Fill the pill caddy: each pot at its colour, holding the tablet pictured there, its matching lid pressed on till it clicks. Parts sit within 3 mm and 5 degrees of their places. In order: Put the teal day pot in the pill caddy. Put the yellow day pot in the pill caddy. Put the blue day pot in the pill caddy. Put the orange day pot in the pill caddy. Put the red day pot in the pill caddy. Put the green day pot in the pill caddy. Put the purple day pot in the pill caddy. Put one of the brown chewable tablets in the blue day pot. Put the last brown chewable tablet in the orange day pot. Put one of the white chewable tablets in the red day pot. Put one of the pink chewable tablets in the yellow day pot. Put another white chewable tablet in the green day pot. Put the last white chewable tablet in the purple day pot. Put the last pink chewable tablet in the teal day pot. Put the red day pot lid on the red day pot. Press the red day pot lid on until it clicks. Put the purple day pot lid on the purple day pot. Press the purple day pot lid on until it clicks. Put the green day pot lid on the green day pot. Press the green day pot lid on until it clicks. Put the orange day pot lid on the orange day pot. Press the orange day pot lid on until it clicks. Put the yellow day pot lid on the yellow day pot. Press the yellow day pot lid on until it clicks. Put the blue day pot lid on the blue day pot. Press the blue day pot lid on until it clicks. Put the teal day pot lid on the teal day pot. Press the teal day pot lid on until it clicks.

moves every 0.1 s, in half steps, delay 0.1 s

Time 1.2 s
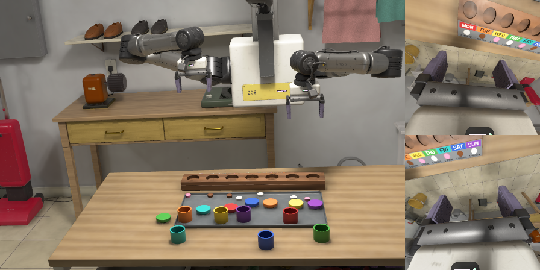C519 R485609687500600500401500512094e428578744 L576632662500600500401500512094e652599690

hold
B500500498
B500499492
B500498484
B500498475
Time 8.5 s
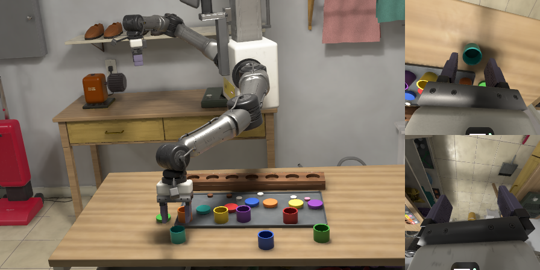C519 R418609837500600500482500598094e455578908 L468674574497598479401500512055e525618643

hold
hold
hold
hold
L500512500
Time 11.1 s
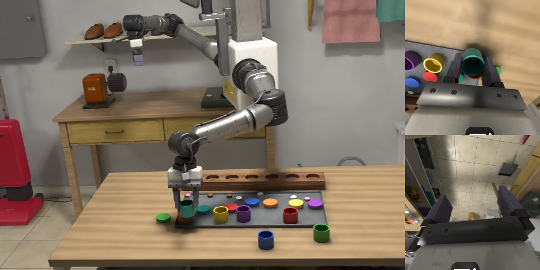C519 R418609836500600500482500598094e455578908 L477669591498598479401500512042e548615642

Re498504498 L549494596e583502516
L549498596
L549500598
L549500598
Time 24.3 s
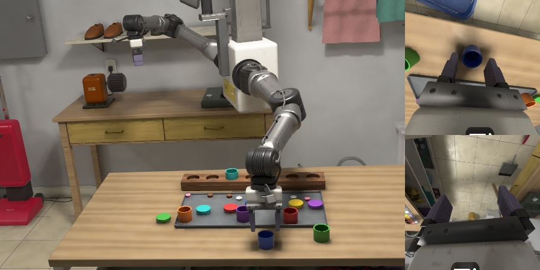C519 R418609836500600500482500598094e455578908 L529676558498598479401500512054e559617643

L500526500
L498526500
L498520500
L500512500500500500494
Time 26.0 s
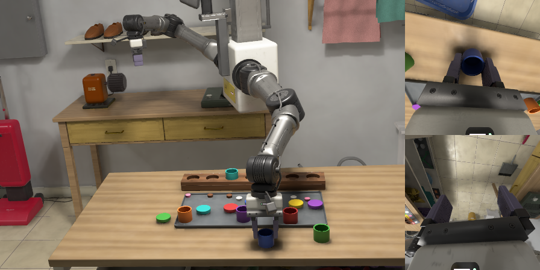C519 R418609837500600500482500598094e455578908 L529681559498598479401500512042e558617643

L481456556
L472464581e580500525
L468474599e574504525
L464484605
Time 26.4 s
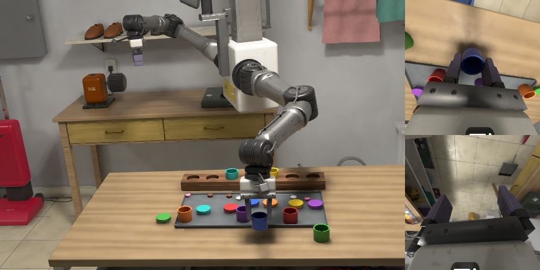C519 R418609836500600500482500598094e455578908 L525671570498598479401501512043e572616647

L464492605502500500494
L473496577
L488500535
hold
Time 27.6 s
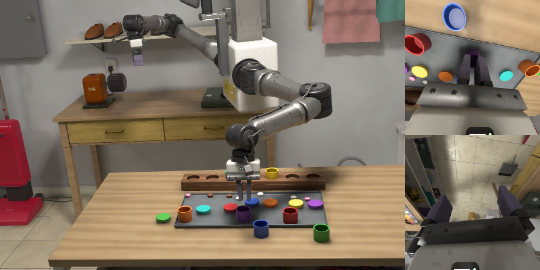C519 R418609836500600500482500598094e455578908 L518669591498598479401500512012e583616651

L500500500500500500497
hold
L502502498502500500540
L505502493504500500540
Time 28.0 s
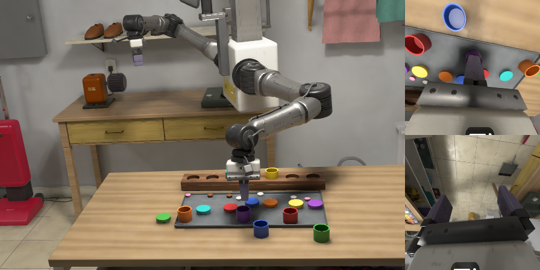C519 R418609836500600500482500598094e455578908 L518669591498598479401500512000e583616651

L508504485506500499540
L513510473510500499540
L521516458512500499540
L528518447514500500540
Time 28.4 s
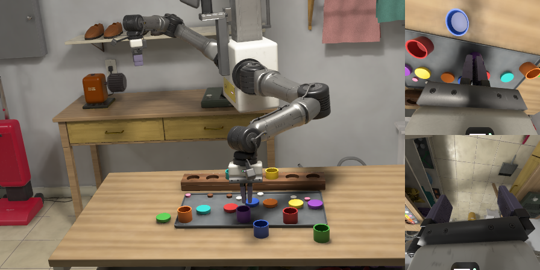C519 R418609837500600500482500598094e455578908 L520670588498599484401500512010e581616650

L531522445514500498535
L526524451514500498500
L518522464512500497500
L510518481508500499500
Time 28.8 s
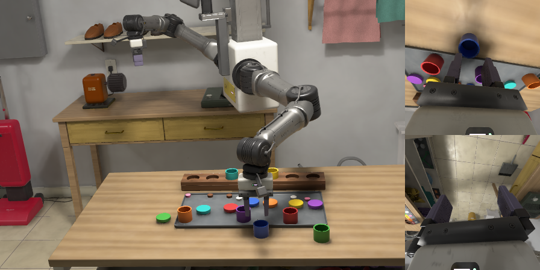C519 R418609836500600500482500598094e455578908 L526675576499600495401500512046e571616646

L507512493506500499500
L504506498
hold
hold
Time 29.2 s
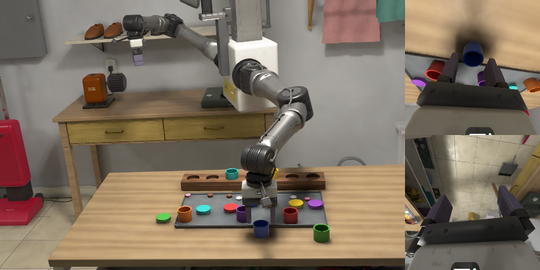C519 R418609837500600500482500598094e455578908 L528677574500600500401500512054e565616645

hold
L500510498
L500518498500500500494
L500520500
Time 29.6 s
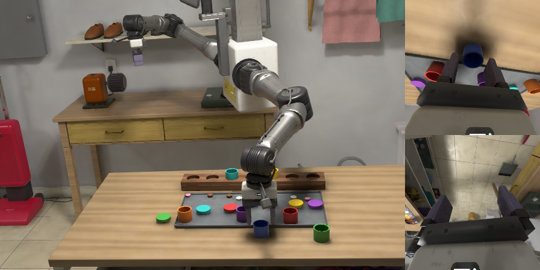C519 R418609836500600500482500598094e455578908 L528679574500600500401500512054e565616645

L500520500
L500518500
L500512500
L500506500500500500495
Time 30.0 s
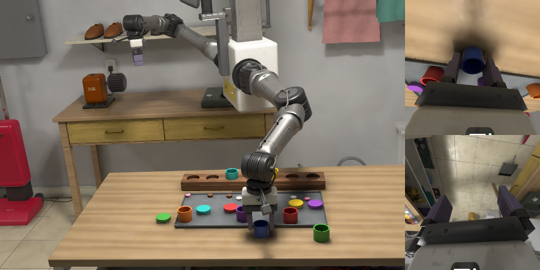C519 R418609836500600500482500598094e455578908 L527683574500600500401500512048e563617644

hold
hold
L500500500500500500494
hold
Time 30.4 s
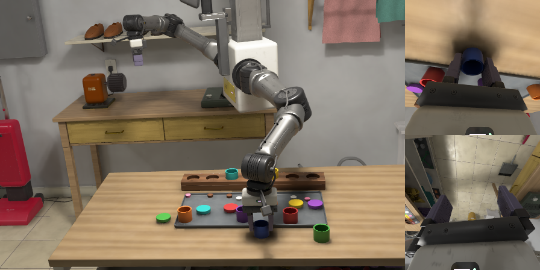C519 R418609836500600500482500598094e455578908 L527683574500600500401500512042e563617644

L500500500500500500494
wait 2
L500490500
L500476502
L497460510
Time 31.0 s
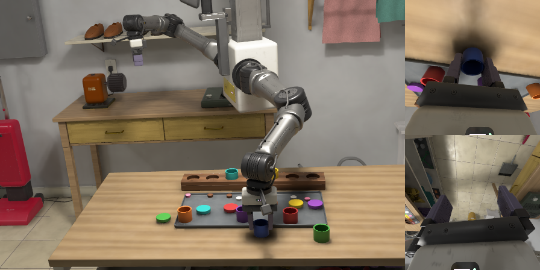C519 R418609837500600500482500598094e455578908 L527682574500600500401500512042e563617644

L491448523
L480448550e552500518
L471454577e562500521
L465468595e560502525
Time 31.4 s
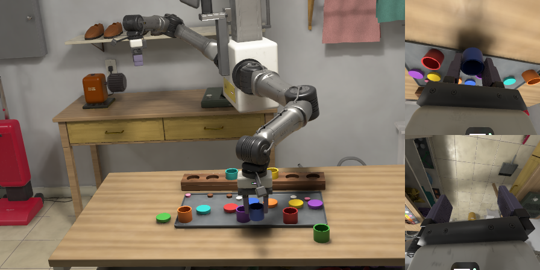C519 R418609836500600500482500598094e455578908 L524671581500600500401500512042e571616646

L462480600
L460490602
L460496602
L460498604e525502513
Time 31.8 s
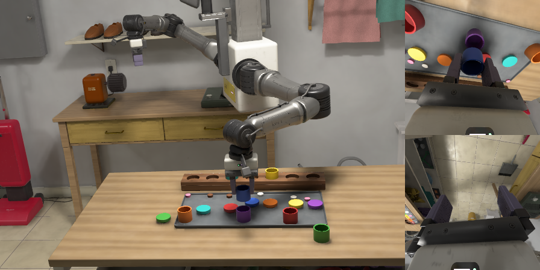C519 R418609836500600500482500598094e455578908 L517667603500600499401501512042e582616651

L460500604e515504508
L460504604e509504505
L458504604
L458504604
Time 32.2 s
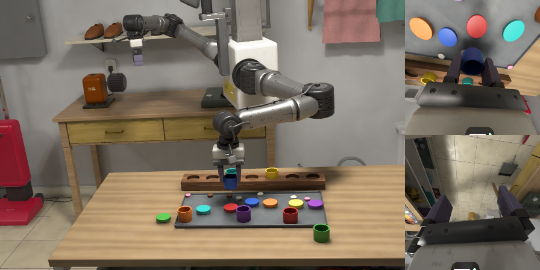C519 R418609836500600500482500598094e455578908 L508667625500600499401500511042e585616653

L460504606
L460506604e479502490
L460510600e472504485
L466514589e470500484
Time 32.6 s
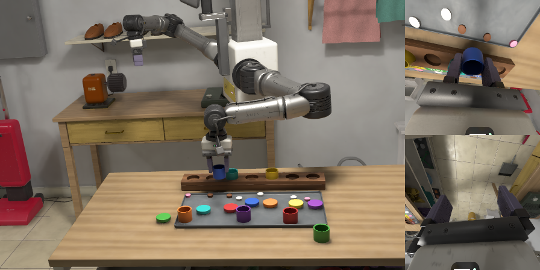C519 R418609837500600500482500598094e455578908 L500668647500600499401500511042e582615651

L474520571e469498486
L483522544500500500500e477504491
L492520521e485502494
L497512508
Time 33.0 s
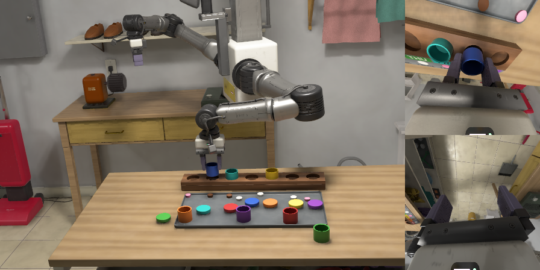C519 R418609836500600500482500598094e455578908 L495671660500600499401500511042e576616648

hold
hold
L500508500
L500516500502500500500
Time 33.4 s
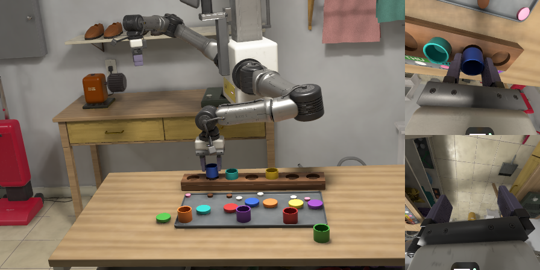C519 R418609836500600500482500598094e455578908 L495673660500600499401500511042e575616648

L500518500
L500516498
L500514498
L500512500500500500510
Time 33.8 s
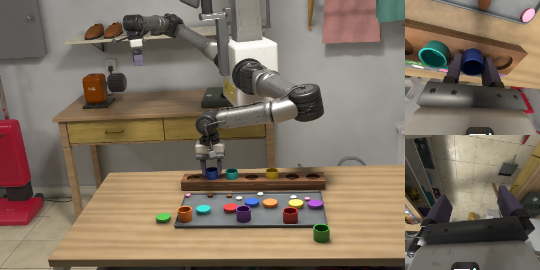C519 R418609836500600500482500598094e455578908 L495676660500600500401500511042e575615648

L500506500500500500506
hold
hold
hold
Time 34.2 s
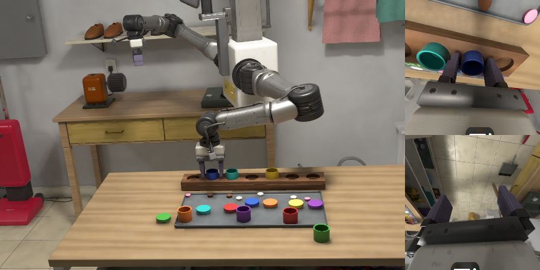C519 R418609836500600500482500598094e455578908 L495678660500600500401500511049e574615648

hold
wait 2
L500492500
L500482500
L497474494
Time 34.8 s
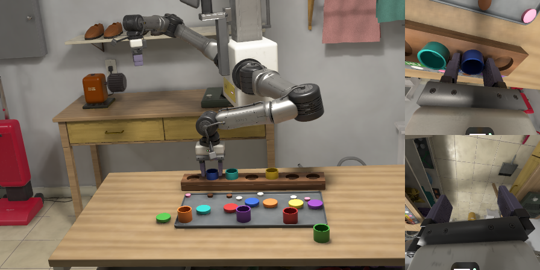C519 R418609837500600500482500598094e455578908 L495676660500600500401500511048e574615648

L494474483500500500506
L484480462
L477488441
L469494420
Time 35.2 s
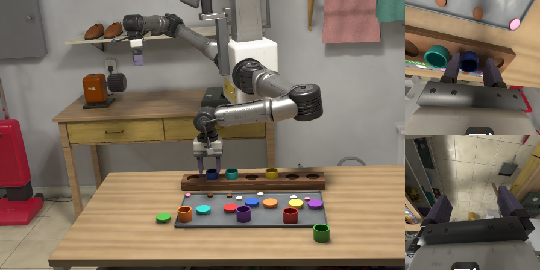C519 R418609837500600500482500598094e455578908 L493672654500600500401500511048e574615648

L466498410
L465500405
L463502403498500500500
L463504403
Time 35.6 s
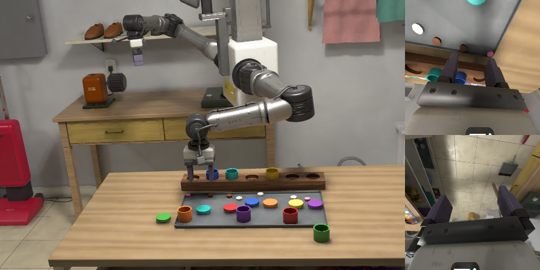C519 R418609836500600500482500598094e455578908 L485671635500600501401500511054e567615645

L463504403
L463504403
L464506407
L469512420
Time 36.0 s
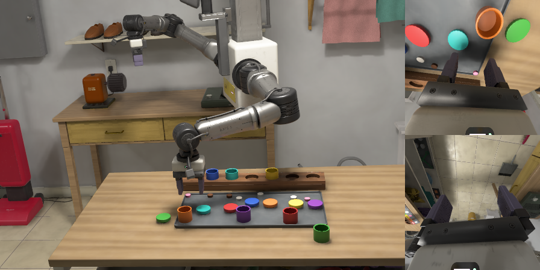C519 R418609836500600500482500598094e455578908 L477672614500600501401500511054e555615643

L477516437
L486518460
L492518481
L497512494
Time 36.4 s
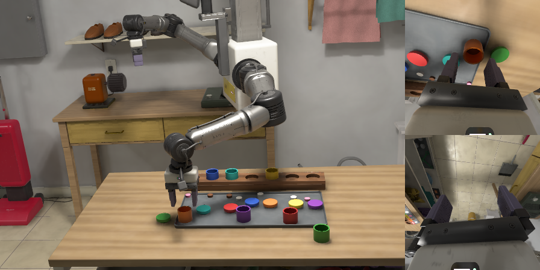C519 R418609836500600500482500598094e455578908 L473675602500600500401500511054e544616642

hold
hold
hold
L500508500
L500518498500500500494
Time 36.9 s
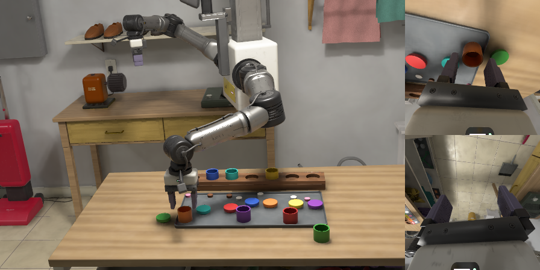C519 R418609836500600500482500598094e455578908 L472676602500600500401500511054e543616642

L500522498
L500520500
L500516502
L500512502500500500494
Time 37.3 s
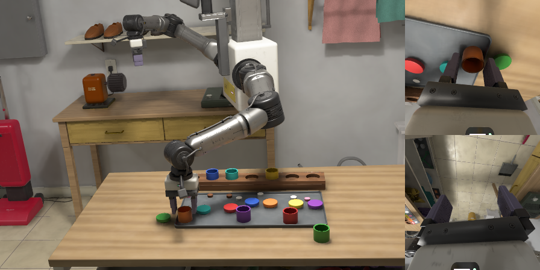C519 R418609836500600500482500598094e455578908 L473681602500600500401500511048e542617642

L500508500500500500495
hold
hold
L500500500500500500494
